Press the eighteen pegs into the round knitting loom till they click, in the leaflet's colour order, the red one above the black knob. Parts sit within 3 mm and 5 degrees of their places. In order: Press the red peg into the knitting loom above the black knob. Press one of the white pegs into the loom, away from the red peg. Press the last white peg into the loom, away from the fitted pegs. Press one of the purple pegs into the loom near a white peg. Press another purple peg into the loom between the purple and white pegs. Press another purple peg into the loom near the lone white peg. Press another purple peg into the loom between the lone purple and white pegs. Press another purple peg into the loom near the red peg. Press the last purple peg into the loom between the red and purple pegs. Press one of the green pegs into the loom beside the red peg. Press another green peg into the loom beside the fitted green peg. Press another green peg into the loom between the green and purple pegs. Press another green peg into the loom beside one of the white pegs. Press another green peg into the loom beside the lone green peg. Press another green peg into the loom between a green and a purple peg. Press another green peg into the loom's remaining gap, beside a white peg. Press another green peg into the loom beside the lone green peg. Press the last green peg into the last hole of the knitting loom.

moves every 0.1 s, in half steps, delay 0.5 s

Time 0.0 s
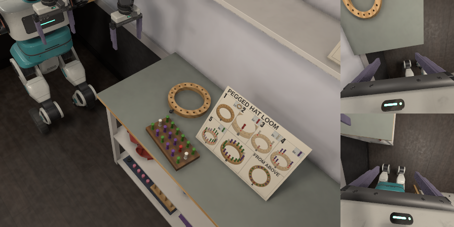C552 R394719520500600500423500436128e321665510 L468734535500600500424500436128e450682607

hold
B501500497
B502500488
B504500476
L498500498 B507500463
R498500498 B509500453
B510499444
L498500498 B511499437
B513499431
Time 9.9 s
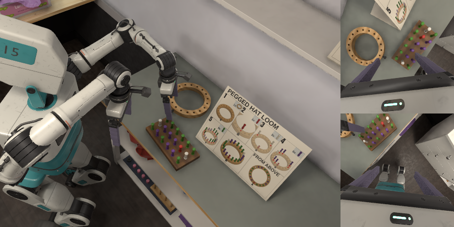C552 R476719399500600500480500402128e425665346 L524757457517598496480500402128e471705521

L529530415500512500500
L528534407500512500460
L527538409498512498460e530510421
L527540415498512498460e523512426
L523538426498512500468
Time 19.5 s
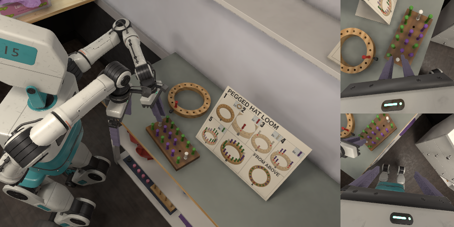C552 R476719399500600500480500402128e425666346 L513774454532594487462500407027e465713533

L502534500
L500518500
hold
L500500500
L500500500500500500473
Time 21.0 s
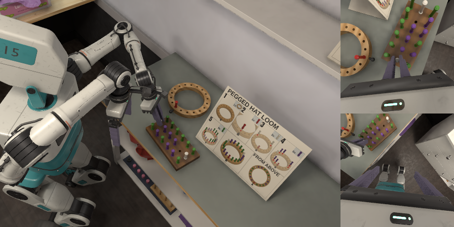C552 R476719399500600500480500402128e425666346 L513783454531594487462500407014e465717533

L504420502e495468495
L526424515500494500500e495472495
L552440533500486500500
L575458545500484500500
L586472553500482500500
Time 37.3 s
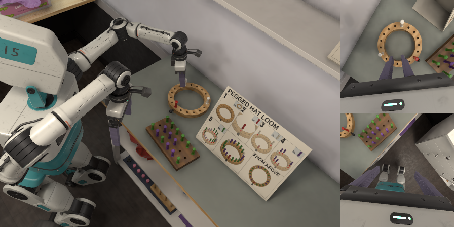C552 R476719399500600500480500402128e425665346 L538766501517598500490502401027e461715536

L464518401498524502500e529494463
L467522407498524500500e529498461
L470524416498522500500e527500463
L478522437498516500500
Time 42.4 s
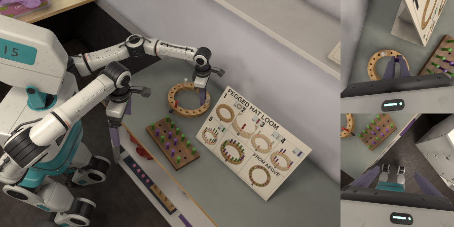C552 R476719399500600500480500402128e425665346 L562770479516599495468500405014e481714506

L498522500
L498528502
L498528502
L500528502
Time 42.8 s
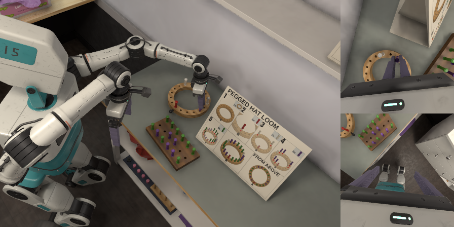C552 R476719399500600500480500402128e425666346 L563779479517598495468501405014e481718509

hold
hold
L500506502
L500496500
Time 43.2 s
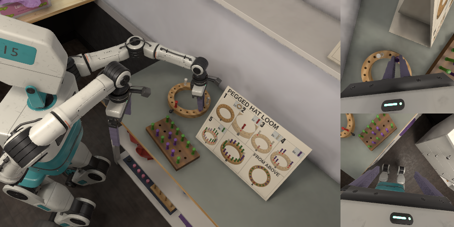C552 R475719399500600500480500402128e425665346 L562782479518598495468501405014e481719510

L500494500
hold
hold
hold
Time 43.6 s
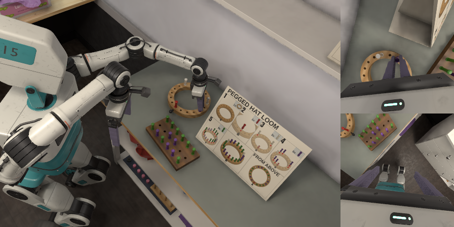C552 R475719399500600500480500402128e425665346 L563783479518598495468501405014e481720510

L500500500
L500504500500500500510
L500504500500500500508
hold
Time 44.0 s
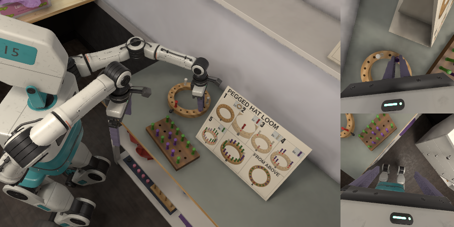C552 R476719399500600500480500402128e425665346 L563782479517598495468501405014e481719509

hold
hold
hold
hold
hold
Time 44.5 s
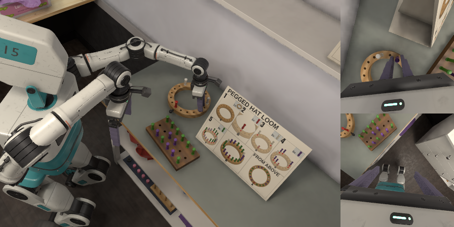C552 R476719399500600500480500402128e425665346 L563783479517598495468501405024e481720509

L498476500
L496450498
L484434482498504498500
L466434462499510496505
L447448441497512494500e476468533
L433468425497512492500
L427488423497514494500
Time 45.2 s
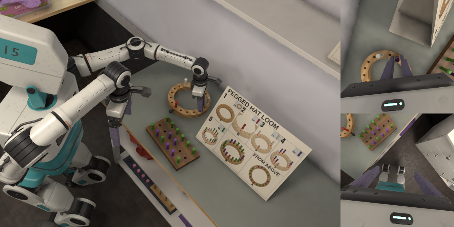C552 R476719399500600500480500402128e425665346 L562781479517598495468500405022e481719509

L427500419495514493500
L427510419495514493500
L427518419495514495500e495496505
L433524425495512495500
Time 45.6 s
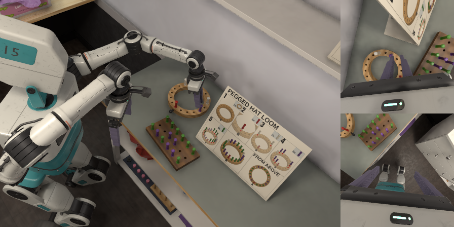C552 R476719399500600500480500402128e425666346 L555767470520598492463500407022e478712514

L442528434495512495500
L456528450494510497500
L472524468496506500500
L486514484
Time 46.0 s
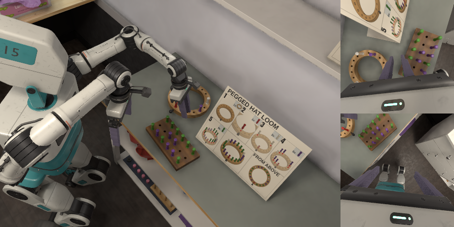C552 R476719399500600500480500402128e425666346 L539766453526596488453501412027e475711519

hold
hold
hold
L500522500
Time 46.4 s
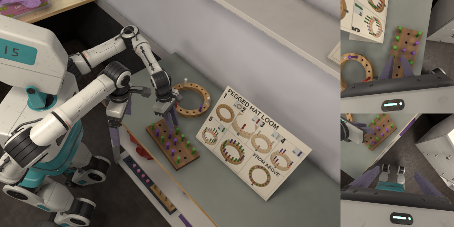C552 R476719399500600500480500402128e425666346 L526772439529594482446500416027e475712518

L500544500
L500546500
L500534500
L500520500
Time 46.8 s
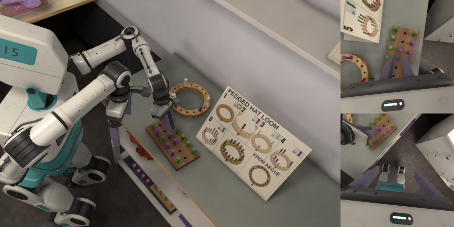C552 R476719399500600500480500402128e425666346 L525774436528594481445500416027e475712518

hold
hold
L500500500500500498473
hold
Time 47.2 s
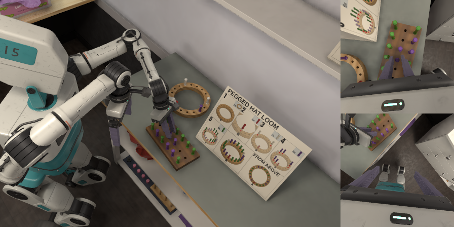C552 R476719399500600500480500402128e425666346 L525782436528594481445500416027e476716518

hold
hold
hold
hold
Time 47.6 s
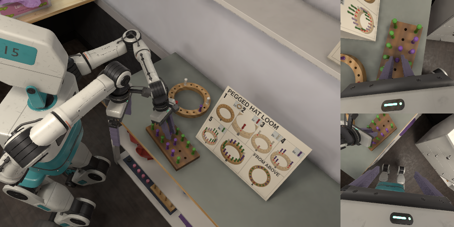C552 R476719399500600500480500402128e425666346 L525784436528594481445500416027e476717518

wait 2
L500482500e498486498
L500462500e496478498
L500438500e494474497
L503422504e492470497
L520424521500502502500e492474501
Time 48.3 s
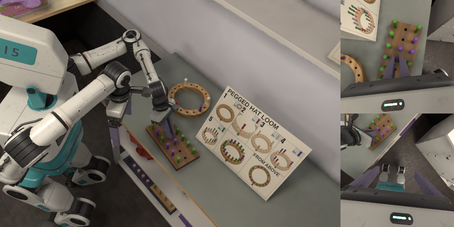C552 R476719399500600500480500402128e425666346 L525784436529594481445500416014e476717518

L538438539500504502500
L553458557500504500500
L564474568
L568486571500502498500
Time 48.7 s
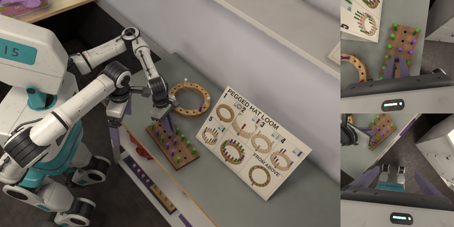C552 R476719399500600500480500402128e425666346 L525776436529594481445500416014e475713518

L570492573500504498500
L570498573e500504502
L570504573502502498500
L570508573502504498500
